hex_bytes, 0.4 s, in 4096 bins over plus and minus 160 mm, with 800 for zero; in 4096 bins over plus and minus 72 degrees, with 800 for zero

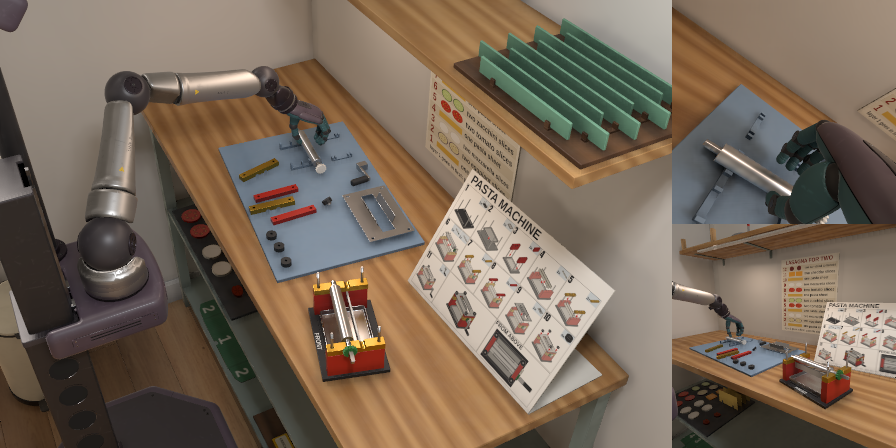R -88 1225 1784, 0 100 0, 94 0 34, 33, tips 15 23 124, 21 72 125, 4 71 125, -13 71 121, -28 74 109. Base. Camera 1290, -1 65 76, 100 1 0

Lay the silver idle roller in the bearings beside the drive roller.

7ED8148BE8037FC800A6D800800800800800800800800800800800800800800800800800800
